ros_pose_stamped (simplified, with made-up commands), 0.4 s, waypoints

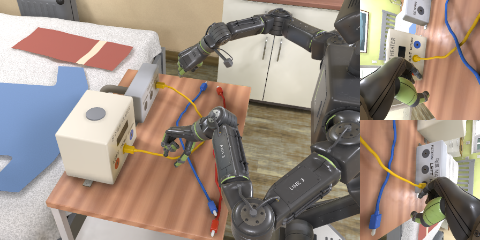R 559 -254 946, 27 -47 -84, 70 69 -16, 22, tips 15 21 124, 16 73 125, 6 44 74, -10 40 66, -21 39 59. L 500 199 946, 32 42 -85, -80 60 -1, 22, tips 15 -21 124, 15 -73 125, 6 -43 74, -10 -40 66, -21 -39 60. Base. Camera 282 970 1809, 18 -73 -66, -97 -25 0
right_pose: {position: {x: 0.5592, y: -0.2539, z: 0.9465}, orientation: {x: 0.351, y: 0.893, z: -0.175, w: 0.220}}
right_gripper: {position: 0.0220}
right_thumb: {thumb_x: 0.0154, thumb_y: 0.0212, thumb_z: 0.1242}
right_index: {index_x: 0.0155, index_y: 0.0728, index_z: 0.1251}
right_middle: {middle_x: 0.0060, middle_y: 0.0435, middle_z: 0.0738}
right_ring: {ring_x: -0.0101, ring_y: 0.0402, ring_z: 0.0656}
right_little: {little_x: -0.0211, little_y: 0.0390, little_z: 0.0593}
left_pose: {position: {x: 0.5002, y: 0.1988, z: 0.9460}, orientation: {x: -0.429, y: 0.860, z: 0.121, w: 0.249}}
left_gripper: {position: 0.0216}
left_thumb: {thumb_x: 0.0154, thumb_y: -0.0214, thumb_z: 0.1241}
left_index: {index_x: 0.0153, index_y: -0.0726, index_z: 0.1251}
left_middle: {middle_x: 0.0064, middle_y: -0.0434, middle_z: 0.0742}
left_ring: {ring_x: -0.0099, ring_y: -0.0404, ring_z: 0.0659}
left_little: {little_x: -0.0215, little_y: -0.0391, little_z: 0.0595}
base: {forward: 0.0000, left: 0.0000, turn_left: 0.000}

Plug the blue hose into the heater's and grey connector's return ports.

right_pose: {position: {x: 0.5328, y: -0.2742, z: 0.9406}, orientation: {x: 0.501, y: 0.808, z: -0.255, w: 0.175}}
right_gripper: {position: 0.0221}
right_thumb: {thumb_x: 0.0154, thumb_y: 0.0213, thumb_z: 0.1242}
right_index: {index_x: 0.0155, index_y: 0.0728, index_z: 0.1250}
right_middle: {middle_x: 0.0060, middle_y: 0.0437, middle_z: 0.0734}
right_ring: {ring_x: -0.0102, ring_y: 0.0403, ring_z: 0.0658}
right_little: {little_x: -0.0213, little_y: 0.0397, little_z: 0.0588}
left_pose: {position: {x: 0.4447, y: 0.2224, z: 0.9413}, orientation: {x: -0.606, y: 0.744, z: 0.176, w: 0.218}}
left_gripper: {position: 0.0213}
left_thumb: {thumb_x: 0.0160, thumb_y: -0.0213, thumb_z: 0.1239}
left_index: {index_x: 0.0153, index_y: -0.0722, index_z: 0.1251}
left_middle: {middle_x: 0.0063, middle_y: -0.0435, middle_z: 0.0744}
left_ring: {ring_x: -0.0099, ring_y: -0.0404, ring_z: 0.0660}
left_little: {little_x: -0.0209, little_y: -0.0391, little_z: 0.0591}
base: {forward: -0.0001, left: 0.0000, turn_left: 0.000}
